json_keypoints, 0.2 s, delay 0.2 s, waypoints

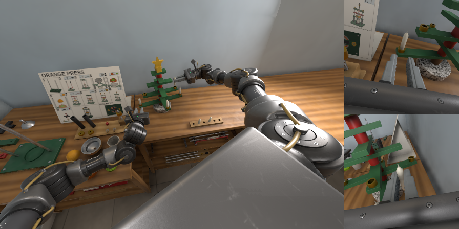R 668 -424 155, 38 91 -19, 92 -39 -1, 11. L 585 -123 110, 88 -37 -31, -39 -92 0, 20. Camera 115 -42 591, 54 -35 -76, -54 -84 0
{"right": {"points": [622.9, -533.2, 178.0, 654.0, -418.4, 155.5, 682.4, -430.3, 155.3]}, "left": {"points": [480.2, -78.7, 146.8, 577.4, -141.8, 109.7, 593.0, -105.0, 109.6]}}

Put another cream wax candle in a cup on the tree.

{"right": {"points": [650.2, -509.7, 182.9, 684.8, -396.5, 159.0, 709.5, -407.2, 159.0]}, "left": {"points": [480.1, -78.5, 147.0, 577.0, -142.0, 109.8, 592.8, -105.3, 109.7]}}
